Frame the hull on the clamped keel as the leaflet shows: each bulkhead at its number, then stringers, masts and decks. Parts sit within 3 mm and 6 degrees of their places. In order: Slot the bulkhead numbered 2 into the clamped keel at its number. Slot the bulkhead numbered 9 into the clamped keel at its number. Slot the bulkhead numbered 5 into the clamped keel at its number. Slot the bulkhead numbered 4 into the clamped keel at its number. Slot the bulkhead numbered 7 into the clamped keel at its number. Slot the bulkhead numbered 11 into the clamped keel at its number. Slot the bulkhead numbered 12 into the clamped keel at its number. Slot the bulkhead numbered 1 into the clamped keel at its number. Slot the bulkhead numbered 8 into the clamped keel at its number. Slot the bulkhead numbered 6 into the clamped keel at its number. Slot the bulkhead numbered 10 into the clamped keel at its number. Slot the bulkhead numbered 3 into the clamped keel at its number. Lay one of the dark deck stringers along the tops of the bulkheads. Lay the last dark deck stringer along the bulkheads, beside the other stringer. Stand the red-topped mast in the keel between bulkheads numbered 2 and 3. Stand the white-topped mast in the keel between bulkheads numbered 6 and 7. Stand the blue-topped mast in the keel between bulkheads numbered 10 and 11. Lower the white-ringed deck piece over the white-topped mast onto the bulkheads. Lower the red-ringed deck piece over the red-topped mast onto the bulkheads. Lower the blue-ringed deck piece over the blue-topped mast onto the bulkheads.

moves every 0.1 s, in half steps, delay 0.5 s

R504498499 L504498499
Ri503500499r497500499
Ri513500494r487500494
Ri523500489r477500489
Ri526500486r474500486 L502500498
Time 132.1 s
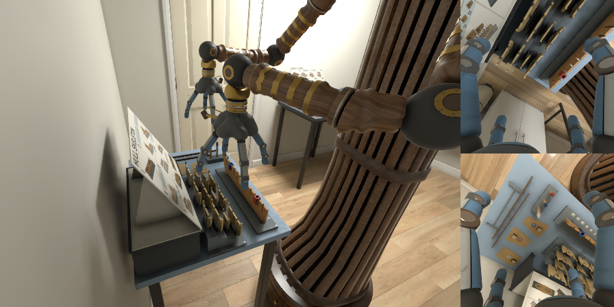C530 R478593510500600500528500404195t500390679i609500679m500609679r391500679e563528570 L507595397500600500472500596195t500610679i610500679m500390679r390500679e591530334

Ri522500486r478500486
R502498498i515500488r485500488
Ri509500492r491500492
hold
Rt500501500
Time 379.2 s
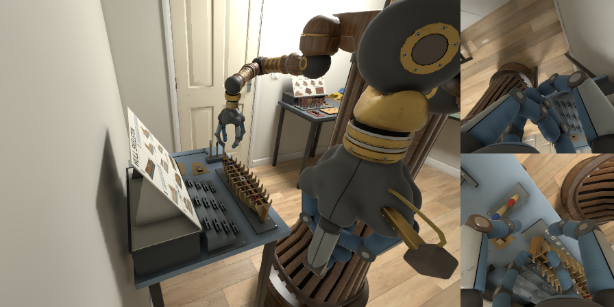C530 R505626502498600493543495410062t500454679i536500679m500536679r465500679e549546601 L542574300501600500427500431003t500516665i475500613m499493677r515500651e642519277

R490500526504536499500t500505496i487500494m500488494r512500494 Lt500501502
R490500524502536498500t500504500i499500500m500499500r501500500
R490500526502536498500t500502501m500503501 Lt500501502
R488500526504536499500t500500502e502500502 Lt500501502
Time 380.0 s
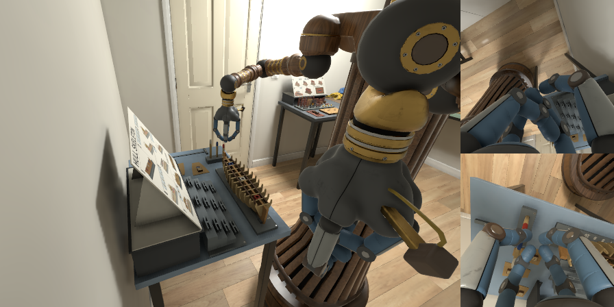C530 R499627513499600498487498401021t500477677i517500677m500517677r483500677e556550603 L542574300501600500427500431005t500517668i475500613m499493677r515500651e642519277

R502514502t500506497i492500495m500492495r508500495 Lt500500499
Rt500499502i505500503m500505503r495500503 Lt500500498
Rt500497503i508500504r492500504
Lt500499498
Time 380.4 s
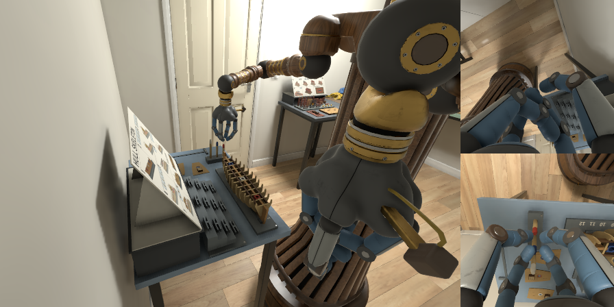C530 R497629518500600499464500407015t500480676i514500675m500515675r486500675e557552603 L542574300501600500427500431006t500518670i475500613m499493677r515500651e642519277

R500504502 Lt500498498
R500514502
R502526500
R502536500
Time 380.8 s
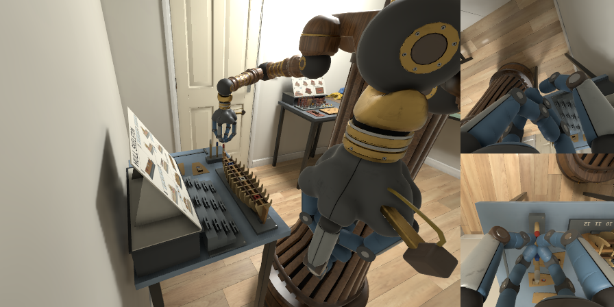C530 R497632518500600499463499407014t500481677i515500676m500515676r485500676e558554603 L542574300501600500427500431006t500518668i475500613m499493677r515500651e642519277

R502536500502500502500
R502530500
R502520500
hold
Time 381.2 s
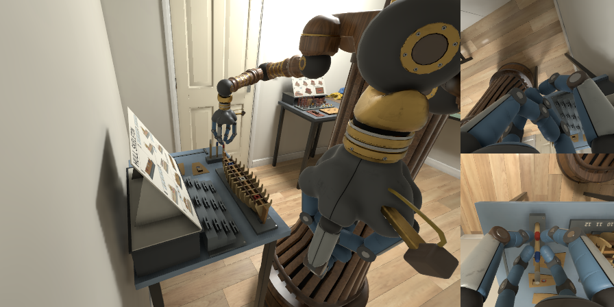C530 R497634518500600500463500407023t500478679i521500679m500521679r479500679e558555603 L542574300501600500427500431004t500516665i475500613m499493677r515500651e642519277

Lt500501501
hold
Lt500501501
Rt500506500i495500500m500495500r504500500 Lt500501501
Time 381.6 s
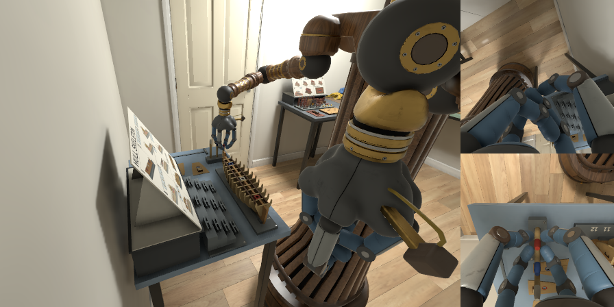C530 R497642518500600501463500407023t500478679i521500679m500522679r479500679e558559602 L542574300501600500427500431004t500516665i475500613m499493677r515500651e642519277

Lt500501502
Rt500506500i495500500m500494500r505500500
Rt500506500i495500500m500494500r505500500 Lt500501502
Rt500506500i495500500m500494500r505500500 Lt500501502
Rt500506500i495500500m500494500r505500500 Lt500501502
Rt500500499m500499499r506500500 Lt500500501
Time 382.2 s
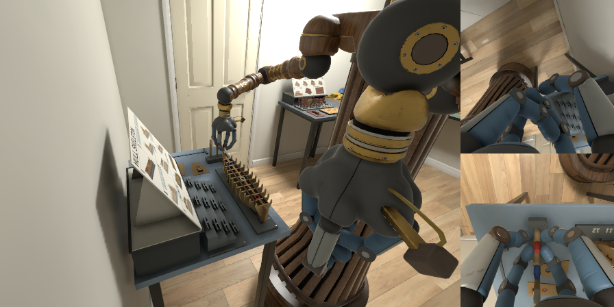C530 R497642518499600501463500407019t500481679i520500679m500520679r480500679e558559602 L542574300501600500427500431005t500517667i475500613m499493677r515500651e642519277

Rt500505497i495500497m500492495r505500497 Lt500499498
Rt500508495i491500494m500487492r509500494 Lt500500499
Rt500511494i487500492m500484491r512500492 Lt500500499
R502490500 Lt500500498
